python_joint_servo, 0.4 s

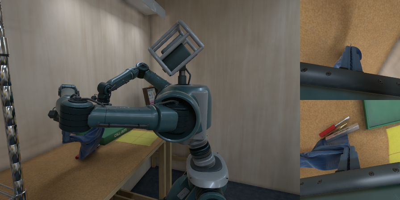R joints 127 17 -123 98 -68 66 81, 482 -65 157, 21 -4 -98, -21 -98 0, 3. L joints 99 38 -88 92 -89 90 -50, 528 167 160, 17 -4 -99, 96 -24 17, 2. Torso joints 348. Base. Camera 7 837 434, 20 -97 -14, -98 -20 -2
right.servo_j([2.219, 0.294, -2.142, 1.703, -1.188, 1.160, 1.413])
right.gripper.move(0.003)
left.servo_j([1.730, 0.663, -1.537, 1.599, -1.555, 1.571, -0.879])
left.gripper.move(0.002)
torso.move(0.348)
base.move(0.000, 0.000, 0.000)

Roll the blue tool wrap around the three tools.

right.servo_j([2.217, 0.293, -2.141, 1.700, -1.186, 1.162, 1.410])
right.gripper.move(0.004)
left.servo_j([1.729, 0.665, -1.535, 1.600, -1.553, 1.569, -0.880])
left.gripper.move(0.005)
